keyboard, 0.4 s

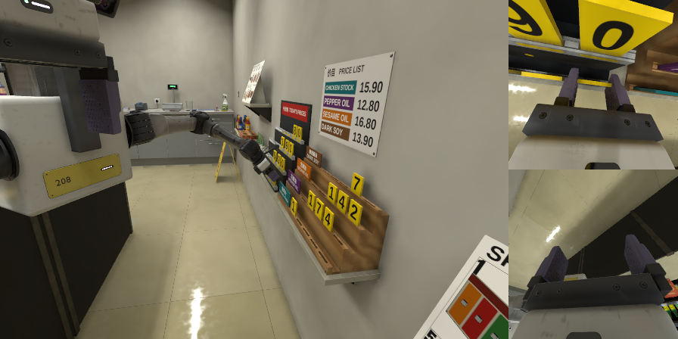R -175 33 203, 0 100 0, -38 0 -93, 94. L 99 383 1073, 66 74 11, 17 -1 -98, 45. Base. Camera 454, 1 31 95, 100 -2 0

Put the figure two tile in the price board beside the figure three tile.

L> a4 r4 s1 z15
